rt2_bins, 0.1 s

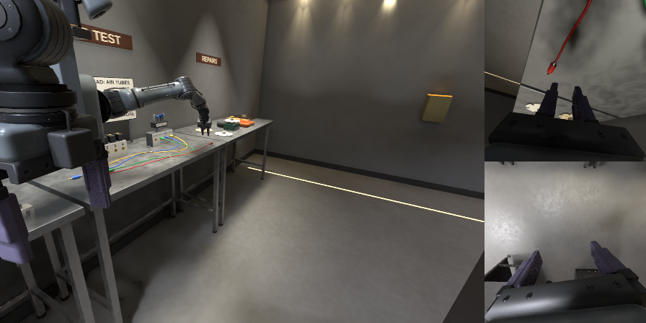R 531 -408 297, 0 0 -100, 0 100 0, 94. L 215 915 90, -8 47 -88, -99 -16 1, 30. Base. Camera 776 -585 470, -17 92 -35, 98 20 7

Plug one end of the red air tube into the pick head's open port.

0 128 128 128 128 128 128 0 135 133 121 125 127 113 174 128 128 128
